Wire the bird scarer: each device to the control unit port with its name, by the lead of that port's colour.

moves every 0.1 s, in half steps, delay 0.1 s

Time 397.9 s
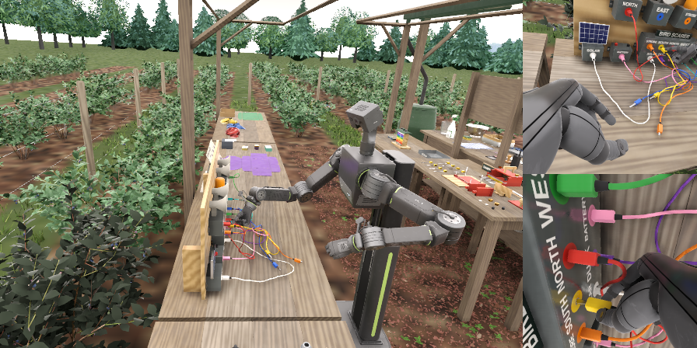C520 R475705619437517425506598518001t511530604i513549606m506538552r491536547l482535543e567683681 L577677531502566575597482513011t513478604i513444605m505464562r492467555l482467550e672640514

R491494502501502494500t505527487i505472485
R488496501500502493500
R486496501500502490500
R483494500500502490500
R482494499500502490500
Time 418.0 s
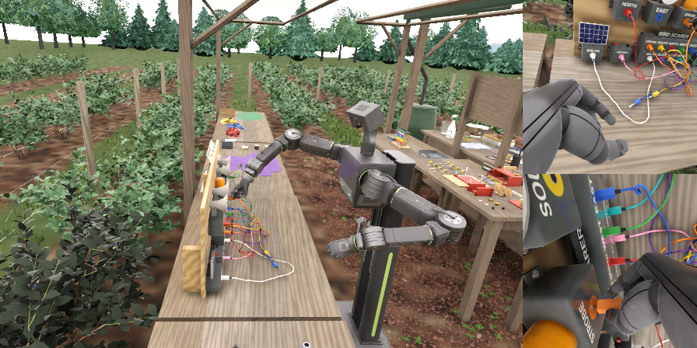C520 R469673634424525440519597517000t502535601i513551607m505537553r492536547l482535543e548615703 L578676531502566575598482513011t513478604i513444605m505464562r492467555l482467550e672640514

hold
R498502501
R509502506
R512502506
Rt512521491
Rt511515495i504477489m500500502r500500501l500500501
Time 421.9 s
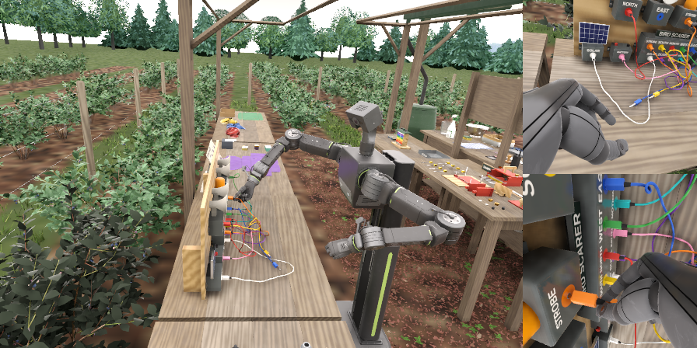C520 R477675633437513424499598518000t512534605i513548606m505537563r492534555l482533550e552617711 L577677531502566575597482513011t513478604i513444605m505464562r492467555l482467550e672640514

Rt501513496i502489496m500500497l501500498
Rr500500497
Rm500500497l501500498
Rm500500497r500500498l500500498
R498498501t502511496i502489496r500500498l500500498
R494496502m500500497r500500498l500500498
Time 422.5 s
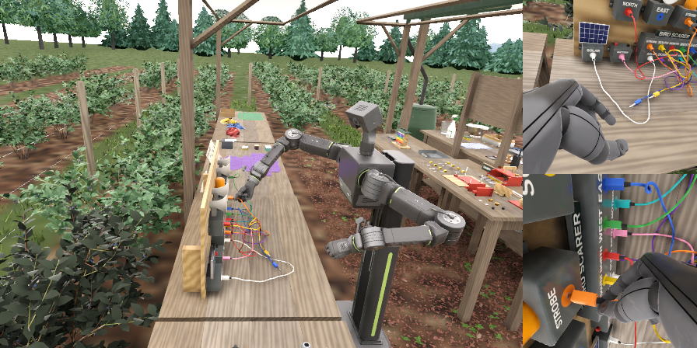C520 R477675633437513424499598518000t512536605i514547606m505537558r492534552l482533547e552617711 L577677531502566575597482513011t513478604i513444605m505464562r492467555l482467550e672640514

R491494502t502512496r500500498
R488492501t502513495i502487495m500500498r500500498l500501498
R487492502t502514495i502485494m500500498r500500498
R484494502t503515494i503484493m500500498l500501498
R484496502i503484493m500500498r499501498
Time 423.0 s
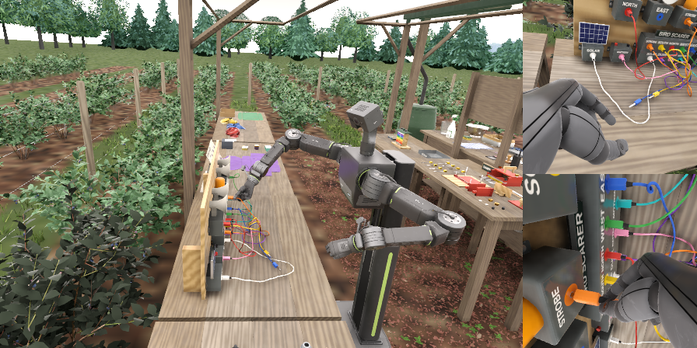C520 R476674632437513424500598518000t511539604i513547606m506537555r492534549l482534544e551617711 L577677531502566575598482513011t513478604i513444605m505464562r492467555l482467550e672640514

R484496502m500501498l500501499
R484496502
Rm500500499r500501499
Ri502488495
Rr500501499
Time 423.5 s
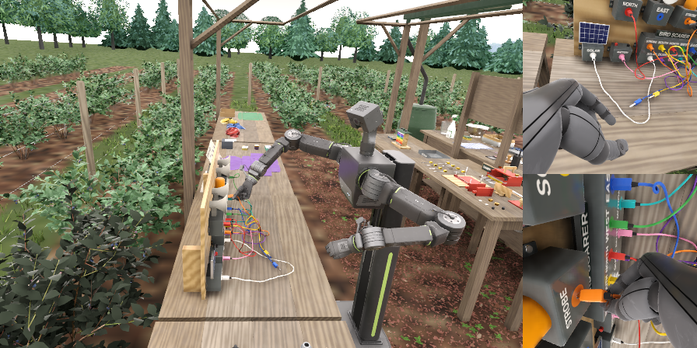C520 R474674633437513424499598518000t508543602i515542604m505538552r491535547l482535543e551618710 L577677531502566575598482513011t513478604i513444605m505464562r492467555l482467550e672640514

Rr500501500
hold
Rr500501500
hold
R496496501
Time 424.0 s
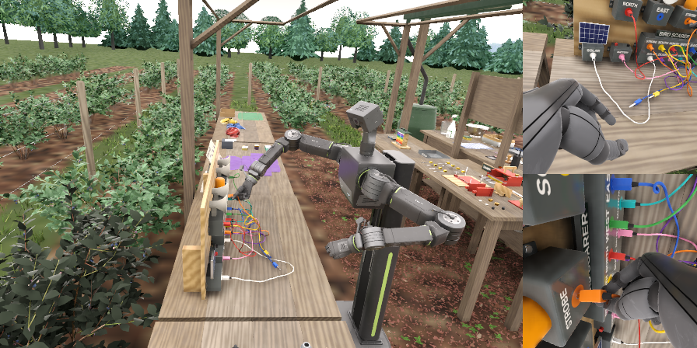C520 R474674632437514424500598518000t510544602i519541604m506538552r492536547l482535543e551618710 L577677531502566575598482513011t513478604i513444605m505464562r492467555l482467550e672640514

R495498496
R494498495i497491496
R492498493
hold
R494498495i499491495
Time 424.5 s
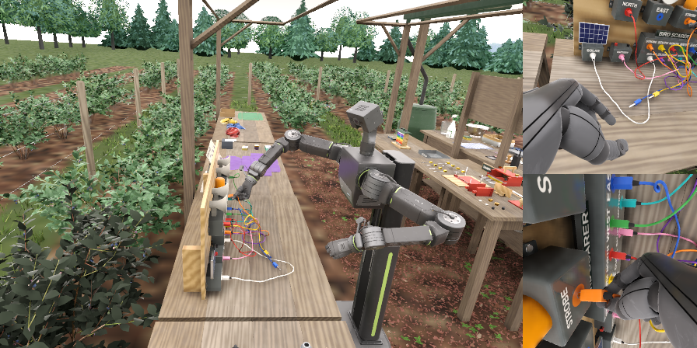C520 R473674632437513424499598518000t509545601i517540604m505538552r492536547l482535543e550618709 L577677531502566575598482513011t513478604i513444605m505464562r492467555l482467550e672640514

hold
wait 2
Ri501493497
hold
hold
R502500503e500490497
